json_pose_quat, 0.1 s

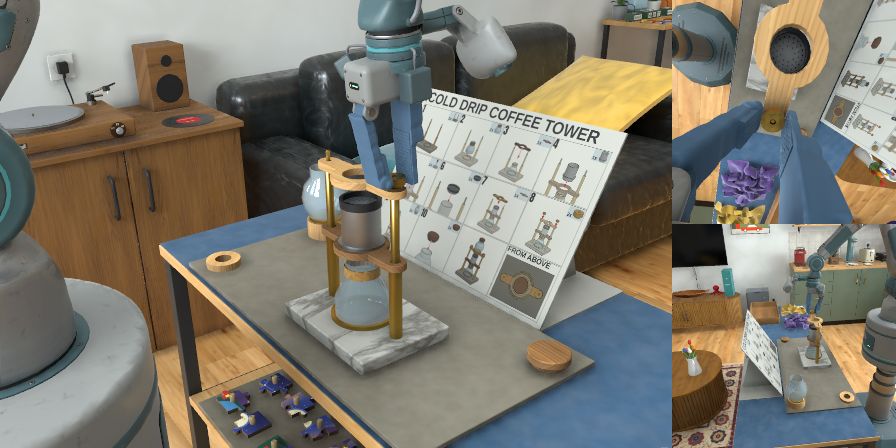R 517 24 261, 8 1 -100, 99 6 8, 26. Base. Camera 44 -644 542, 45 80 -39, 86 -50 -4
{"arm": {"position": [0.517, 0.024, 0.261], "rotation": [0.027, 0.685, 0.727, 0.032], "gripper": 0.026}, "base": [0.000, 0.000, 0.000]}

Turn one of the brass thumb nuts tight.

{"arm": {"position": [0.516, 0.018, 0.261], "rotation": [0.036, 0.855, 0.516, 0.022], "gripper": 0.020}}
